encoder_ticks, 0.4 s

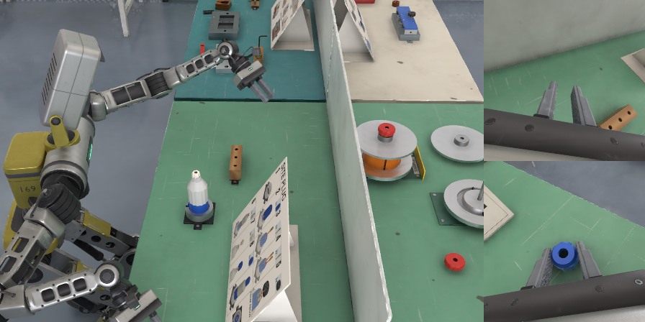R joints 114 124 -109 131 -141 72 59, 305 -578 20, 51 -57 -64, -75 -66 0, 37. L joints 84 32 -43 55 -94 73 -30, 680 212 181, 57 -59 -57, -72 -70 0, 23. Torso joints 241. Base. Camera 442 -1343 1214, 7 76 -64, 99 -11 -2
3349,3460,811,3535,442,2871,2723,37,3002,2412,1560,2674,976,2881,1701,23,241,0,0,2048

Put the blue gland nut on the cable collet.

3377,3450,941,3573,626,2900,2561,23,3002,2411,1560,2673,976,2882,1701,23,241,0,0,2048
